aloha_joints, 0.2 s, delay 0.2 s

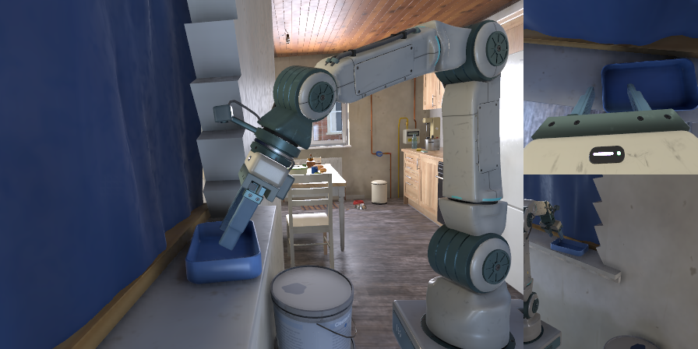R joints -24 -3 6 109 -14 44 -153, 491 206 70, 52 10 -85, 19 -98 0, 60. Torso joints 590. Camera 395 675 219, 9 -98 -15, -99 -9 -5
[-0.412, -0.050, 0.111, 1.908, -0.245, 0.766, -2.678, 0.55, 0.590]

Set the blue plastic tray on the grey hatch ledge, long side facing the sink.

[-0.428, 0.011, 0.139, 1.950, -0.317, 0.677, -2.571, 0.55, 0.590]
